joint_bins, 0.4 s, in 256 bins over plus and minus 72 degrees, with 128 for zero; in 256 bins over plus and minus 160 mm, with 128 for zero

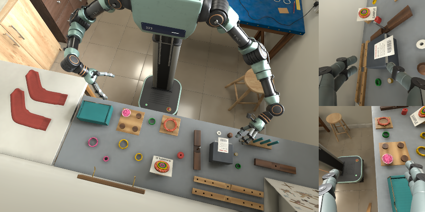R joints -5 53 113 93 -84 19, 393 -261 182, 1 67 -74, 100 -1 0, 126, tips 0 -75 146, 12 74 147, -12 74 146. L joints 2 56 57 126 -62 -72, 522 536 135, 69 -55 -47, -57 -2 -82, 58, tips 0 38 146, 12 -37 147, -12 -37 147. Torso joints 825. Base. Camera 837 104 1131, -38 -5 -92, -20 98 3

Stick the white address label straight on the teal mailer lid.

128 128 128 128 128 128 255 128 128 128 128 128 128 128 128 128 114 122 143 129 142 126 89 128 122 128 128 133 128 128 133 128 128 128 128 128
